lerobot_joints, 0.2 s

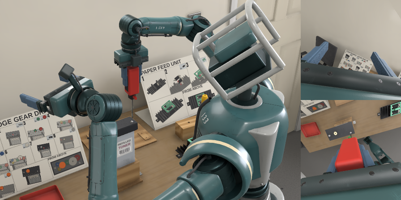R joints 118 37 -92 93 -67 103 97, 448 -162 473, 1 0 -100, -63 -78 -1, 42. L joints 70 59 -10 119 -113 77 29, 474 295 679, 95 -30 -11, -30 -95 7, 110. Torso joints 445. Base. Camera -97 1033 1184, 32 -80 -52, -93 -37 0
{"right_j1.pos": 118.3, "right_j2.pos": 37.0, "right_j3.pos": -91.8, "right_j4.pos": 93.3, "right_j5.pos": -67.0, "right_j6.pos": 103.4, "right_j7.pos": 97.3, "right_grip.pos": 38, "left_j1.pos": 69.8, "left_j2.pos": 59.0, "left_j3.pos": -10.0, "left_j4.pos": 119.3, "left_j5.pos": -112.7, "left_j6.pos": 76.9, "left_j7.pos": 29.2, "left_grip.pos": 100, "t1.pos": 445.3, "forward.pos": 0.0, "left.pos": 0.0, "turn_left.pos": 0.0}

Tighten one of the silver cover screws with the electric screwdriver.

{"right_j1.pos": 118.0, "right_j2.pos": 37.1, "right_j3.pos": -91.9, "right_j4.pos": 93.2, "right_j5.pos": -67.3, "right_j6.pos": 103.2, "right_j7.pos": 97.0, "right_grip.pos": 23, "left_j1.pos": 69.8, "left_j2.pos": 59.1, "left_j3.pos": -10.0, "left_j4.pos": 119.3, "left_j5.pos": -112.7, "left_j6.pos": 76.9, "left_j7.pos": 29.2, "left_grip.pos": 100, "t1.pos": 445.4, "forward.pos": -0.1, "left.pos": -0.1, "turn_left.pos": 0.0}
